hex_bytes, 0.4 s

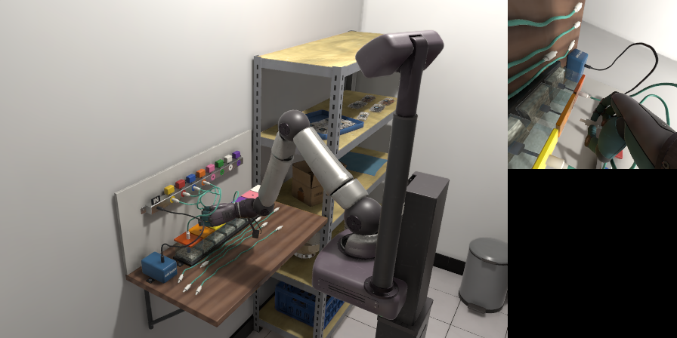R -190 857 1464, -78 29 55, -59 -8 -80, 0, tips 17 35 106, 19 55 108, 6 45 62, -10 43 56, -22 42 50. Base. Camera 1854, 0 41 91, 100 0 0

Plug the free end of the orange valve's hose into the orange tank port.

8387FB848800800800FFF800800800800800800800800800800800800800800800800800800
